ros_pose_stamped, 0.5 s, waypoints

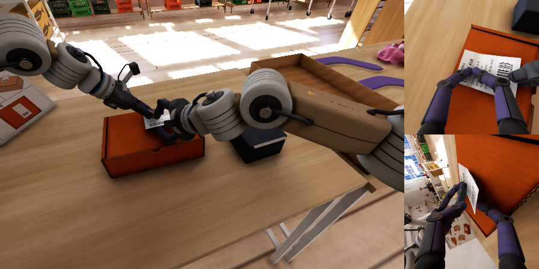R 476 181 116, 47 69 -55, -53 -28 -80, 18, tips 0 -17 146, 0 17 146. L 539 227 95, 46 -43 -78, -69 -72 0, 0, tips 0 7 145, 0 -5 146. Base. Head 9 44. Camera 109 13 448, 71 11 -69, 15 -99 0
right_pose: {position: {x: 0.4755, y: 0.1810, z: 0.1164}, orientation: {x: -0.798, y: 0.373, z: -0.073, w: 0.468}}
right_gripper: {position: 0.0175}
right_thumb: {thumb_x: 0.0000, thumb_y: -0.0171, thumb_z: 0.1461}
right_index: {index_x: 0.0000, index_y: 0.0170, index_z: 0.1462}
left_pose: {position: {x: 0.5388, y: 0.2268, z: 0.0950}, orientation: {x: 0.875, y: -0.350, z: 0.310, w: 0.123}}
left_gripper: {position: 0.0000}
left_thumb: {thumb_x: 0.0000, thumb_y: 0.0074, thumb_z: 0.1454}
left_index: {index_x: 0.0000, index_y: -0.0048, index_z: 0.1459}
base: {forward: 0.0000, left: 0.0000, turn_left: 0.000}
head: {pan: 0.151, tilt: 0.765}

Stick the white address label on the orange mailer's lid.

right_pose: {position: {x: 0.4769, y: 0.1822, z: 0.1146}, orientation: {x: -0.799, y: 0.370, z: -0.073, w: 0.468}}
right_gripper: {position: 0.0173}
right_thumb: {thumb_x: 0.0000, thumb_y: -0.0173, thumb_z: 0.1461}
right_index: {index_x: 0.0000, index_y: 0.0168, index_z: 0.1462}
left_pose: {position: {x: 0.5392, y: 0.2289, z: 0.0840}, orientation: {x: 0.880, y: -0.346, z: 0.302, w: 0.120}}
left_thumb: {thumb_x: 0.0000, thumb_y: 0.0007, thumb_z: 0.1432}
left_index: {index_x: 0.0000, index_y: 0.0017, index_z: 0.1435}
base: {forward: 0.0000, left: 0.0001, turn_left: 0.000}
head: {pan: 0.142, tilt: 0.762}
